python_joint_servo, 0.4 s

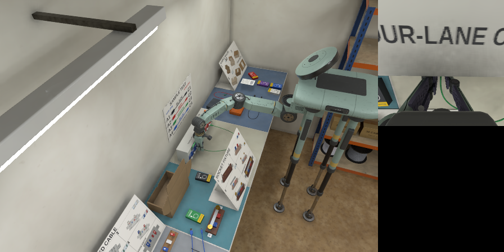R joints -5 101 -94 62 102 -93 67, 737 384 54, -3 -1 -100, 2 -100 1, 15. Torso joints 601. Base. Camera 198 1523 1517, 34 -63 -70, -91 -41 -8
arm.servo_j([-0.092, 1.756, -1.634, 1.090, 1.787, -1.621, 1.164])
arm.gripper.move(0.015)
torso.move(0.601)
base.move(0.000, 0.000, 0.000)

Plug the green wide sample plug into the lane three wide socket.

arm.servo_j([-0.072, 1.761, -1.630, 1.133, 1.765, -1.600, 1.193])
arm.gripper.move(0.036)
base.move(0.001, 0.000, -0.001)
